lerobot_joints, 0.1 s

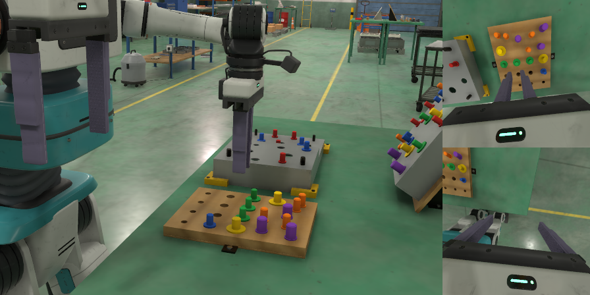R joints 119 78 -89 132 115 -107 58, 289 -309 244, 0 0 -100, 0 -100 0, 128. L joints 82 24 -80 104 -96 99 -101, 415 62 108, 0 1 -100, 0 -100 -1, 23. Torso joints 390. Base. Camera 618 -824 413, -25 92 -29, 96 27 3
{"right_j1.pos": 119.2, "right_j2.pos": 77.9, "right_j3.pos": -88.9, "right_j4.pos": 132.1, "right_j5.pos": 115.1, "right_j6.pos": -107.4, "right_j7.pos": 58.1, "right_grip.pos": 100, "left_j1.pos": 81.6, "left_j2.pos": 23.8, "left_j3.pos": -79.9, "left_j4.pos": 103.8, "left_j5.pos": -95.9, "left_j6.pos": 98.6, "left_j7.pos": -101.2, "left_grip.pos": 18, "t1.pos": 389.8, "forward.pos": 0.0, "left.pos": 0.0, "turn_left.pos": 0.0}

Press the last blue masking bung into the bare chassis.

{"right_j1.pos": 119.2, "right_j2.pos": 78.0, "right_j3.pos": -88.9, "right_j4.pos": 132.1, "right_j5.pos": 115.1, "right_j6.pos": -107.3, "right_j7.pos": 58.1, "right_grip.pos": 100, "left_j1.pos": 80.6, "left_j2.pos": 16.4, "left_j3.pos": -81.6, "left_j4.pos": 101.3, "left_j5.pos": -97.8, "left_j6.pos": 97.3, "left_j7.pos": -96.4, "left_grip.pos": 18, "t1.pos": 389.8, "forward.pos": 0.0, "left.pos": 0.1, "turn_left.pos": 0.0}
